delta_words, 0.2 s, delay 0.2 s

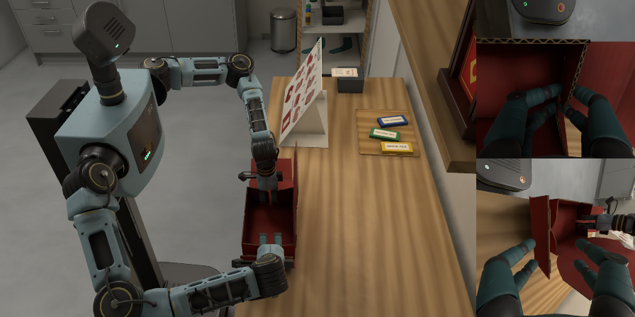R 18 890 625, 4 68 73, 4 -73 68, 57, tips 19 -37 131, 19 37 131, -19 37 131, -19 -37 131. L 30 1000 918, 6 100 0, 9 -1 100, 0, tips 18 17 133, 19 3 120, -19 -3 128, -19 11 130. Base. Camera 1033, -5 66 75, 100 8 0

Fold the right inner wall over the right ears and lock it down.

R left 10 down 8 near 35 tipnear 1 cw 1 open 1t500500500i500501500m500500500r500499500 L down 1 tipaway 0t500492498i500511491m500514491r500484493 B500500500
